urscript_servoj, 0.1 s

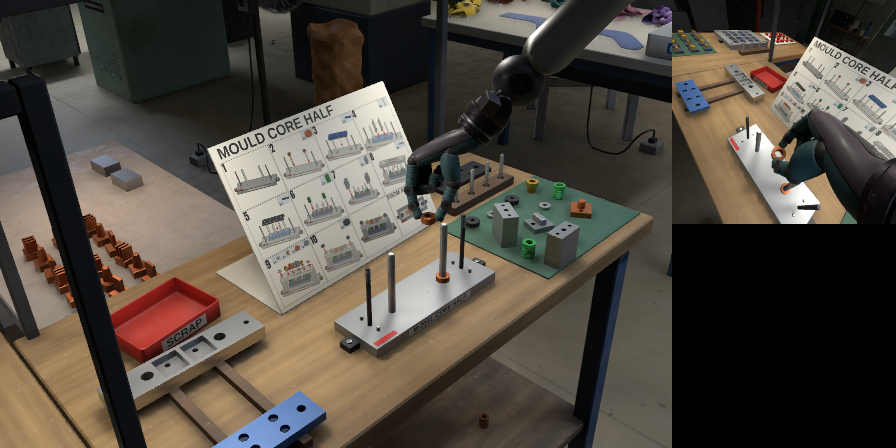R joints 15 63 46 103 -48 3 16, 486 291 175, -25 29 -92, 75 66 0, 9, tips 15 29 124, 16 62 126, 6 44 66, -10 42 58, -21 41 53. Torso joints 880. Base. Camera -263 855 702, 76 -41 -50, -50 -87 -6
servoj([0.2697, 1.1074, 0.8106, 1.8010, -0.8456, 0.0520, 0.2811])
rq_move(230)
set_thumb([0.015, 0.029, 0.124])
set_index([0.016, 0.062, 0.126])
set_middle([0.006, 0.044, 0.066])
set_ring([-0.010, 0.042, 0.058])
set_little([-0.021, 0.041, 0.053])
set_torso([0.880])
set_base([0.000, 0.000, 0.0000])

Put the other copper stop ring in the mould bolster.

servoj([0.0156, 1.0859, 0.6683, 1.7185, -0.7604, -0.0317, 0.3679])
rq_move(255)
set_thumb([0.016, 0.040, 0.121])
set_index([0.018, 0.051, 0.122])
set_middle([0.006, 0.045, 0.064])
set_ring([-0.010, 0.043, 0.056])
set_little([-0.021, 0.042, 0.051])
set_base([0.000, 0.000, 0.0001])
